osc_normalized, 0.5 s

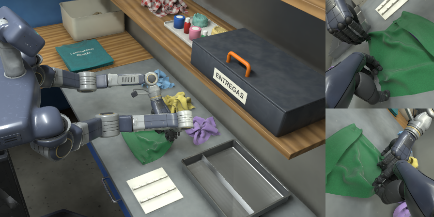R 596 -59 55, 9 2 -100, 7 100 2, 0, tips 16 44 121, 25 51 125, 5 41 122, -13 47 122, -27 49 109. L 603 79 15, 0 -1 -100, -5 100 -1, 50, tips 15 -12 124, 21 -78 125, 4 -75 125, -13 -65 122, -28 -72 109. Base. Camera 14 -1054 1126, 37 69 -62, 89 -45 4

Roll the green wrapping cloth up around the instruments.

[0.003, -0.002, -0.002, 0.000, 0.000, 0.000, 1.00, 0.000, 0.000, 0.000, 0.000, 0.000, 0.000, 0.000, 0.000, 0.000, 0.000, 0.000, 0.000, 0.000, 0.000, 0.000, 0.003, -0.002, -0.002, 0.000, 0.000, 0.000, 1.00, 0.013, -0.173, -0.049, -0.003, 0.121, -0.023, 0.000, 0.089, -0.014, 0.000, 0.054, -0.001, -0.006, 0.053, 0.000, 0.000, 0.001, 0.000]
